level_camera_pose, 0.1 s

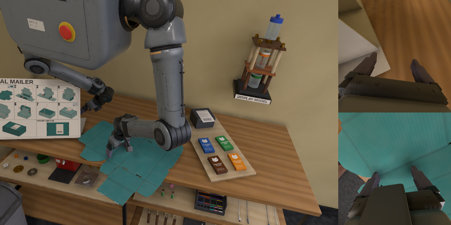R -177 816 806, -18 97 18, 68 -1 73, 90. L -418 787 1084, -69 70 19, 40 16 90, 94. Base. Camera 836, 6 57 82, 99 -10 0
R456704451482597518568499573090 L396697521431570519540516590094 B500500500

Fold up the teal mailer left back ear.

hold
